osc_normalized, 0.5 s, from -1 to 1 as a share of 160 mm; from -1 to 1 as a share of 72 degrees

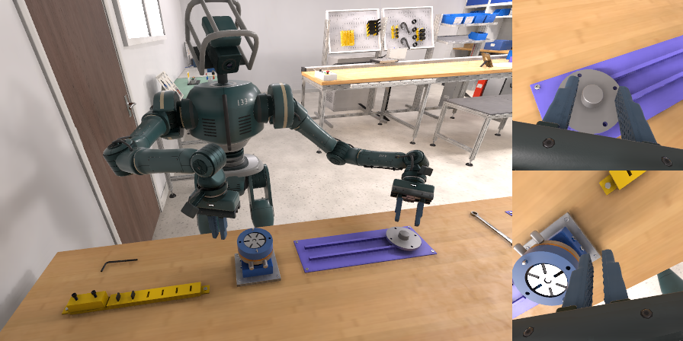R 527 -48 148, 0 0 -100, -36 -93 0, 12. L 489 512 76, 68 -47 -56, -58 -82 -1, 42. Base. Camera 1036 -2 604, -87 10 -48, 13 99 -4

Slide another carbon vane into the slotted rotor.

[0.143, -0.673, -0.165, 0.001, 0.000, 0.123, 0.73, 0.000, 0.000, 0.000, 0.000, 0.000, 0.000, 0.24, 0.000, 0.000, 0.000]
